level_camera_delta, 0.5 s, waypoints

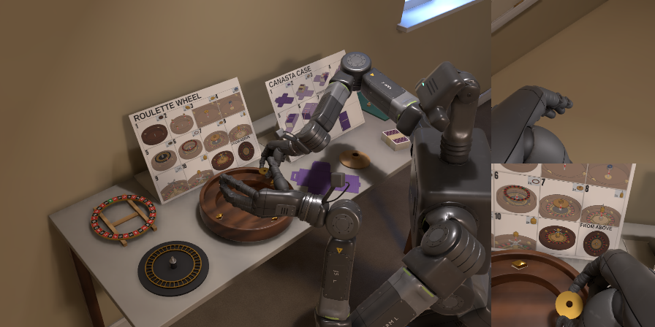R 69 937 1212, -42 89 -16, -37 0 93, 18, tips 15 24 125, 15 69 125, 6 45 64, -10 42 58, -22 41 52. L 11 631 813, -53 -14 84, 85 -3 53, 96, tips 15 12 123, 21 -106 124, 4 -106 125, -13 -107 122, -28 -104 102. Base. Camera 1824, 0 60 80, 100 -1 0

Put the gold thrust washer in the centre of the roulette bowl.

R445542431500496500485t500509498i501491498m500500499r500501499l500500500 L499500499500500500500 B500500500
